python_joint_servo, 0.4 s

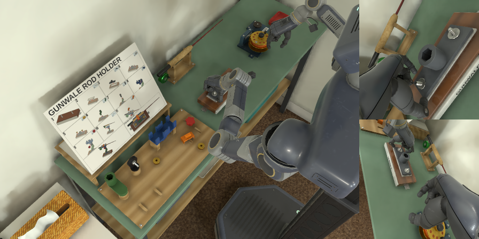R joints 93 57 -73 89 86 -83 -57, 404 -420 177, 0 0 -100, 71 70 0, 25, tips 15 19 125, 15 74 126, 6 43 74, -10 40 66, -21 39 60. L joints -20 41 -52 58 -3 -68 47, 509 -129 34, 7 19 -98, -94 35 0, 37, tips 13 -11 113, 15 -82 113, 6 -43 73, -10 -41 63, -21 -39 58. Torso joints 663. Base. Camera 22 683 1252, 35 -42 -83, -77 -64 0
right.servo_j([1.627, 0.989, -1.273, 1.553, 1.505, -1.452, -0.988])
right.gripper.move(0.025)
right.move_thumb(0.015, 0.019, 0.125)
right.move_index(0.015, 0.074, 0.126)
right.move_middle(0.006, 0.043, 0.074)
right.move_ring(-0.010, 0.040, 0.066)
right.move_little(-0.021, 0.039, 0.060)
left.servo_j([-0.357, 0.723, -0.912, 1.012, -0.050, -1.180, 0.813])
left.gripper.move(0.037)
left.move_thumb(0.013, -0.011, 0.113)
left.move_index(0.015, -0.082, 0.113)
left.move_middle(0.006, -0.043, 0.073)
left.move_ring(-0.010, -0.041, 0.063)
left.move_little(-0.021, -0.039, 0.058)
torso.move(0.663)
base.move(0.000, 0.000, 0.000)

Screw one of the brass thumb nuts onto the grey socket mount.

right.servo_j([1.635, 0.921, -1.334, 1.709, 1.419, -1.414, -0.851])
right.move_thumb(0.015, 0.018, 0.125)
right.move_index(0.015, 0.074, 0.125)
right.move_little(-0.021, 0.039, 0.059)
left.servo_j([-0.283, 0.713, -0.897, 1.159, -0.030, -1.284, 0.739])
left.gripper.move(0.036)
left.move_thumb(0.015, -0.011, 0.113)
left.move_index(0.015, -0.082, 0.112)
left.move_middle(0.007, -0.043, 0.074)
left.move_ring(-0.010, -0.041, 0.065)
left.move_little(-0.021, -0.039, 0.059)
